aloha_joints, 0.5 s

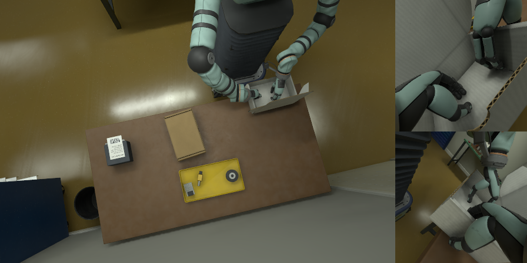R joints 91 43 -127 94 -9 12 75, 427 -106 738, 0 -2 -100, 2 100 -2, 31, tips 13 24 104, 18 67 105, 3 68 105. L joints 26 16 -48 103 21 -85 78, 434 14 732, 4 -10 -99, -99 14 -5, 17, tips 14 -29 102, 17 -59 105, 4 -59 104. Torso joints 235. Base. Camera 706 -438 1975, -13 3 -99, 22 97 0
[0.448, 0.287, -0.834, 1.792, 0.363, -1.477, 1.363, 0.21, 0.014, -0.029, 0.102, 0.017, -0.059, 0.105, 0.004, -0.059, 0.104, 1.597, 0.755, -2.211, 1.642, -0.159, 0.214, 1.306, 0.38, 0.013, 0.024, 0.104, 0.018, 0.067, 0.105, 0.003, 0.068, 0.105, 0.235, 0.000, 0.000, 0.000]

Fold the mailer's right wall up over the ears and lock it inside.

[0.445, 0.289, -0.842, 1.769, 0.357, -1.454, 1.362, 0.32, 0.013, -0.020, 0.104, 0.018, -0.059, 0.106, 0.004, -0.059, 0.105, 1.602, 0.766, -2.213, 1.645, -0.162, 0.225, 1.301, 0.32, 0.013, 0.029, 0.104, 0.018, 0.066, 0.105, 0.003, 0.067, 0.105, 0.234, 0.000, 0.000, 0.000]
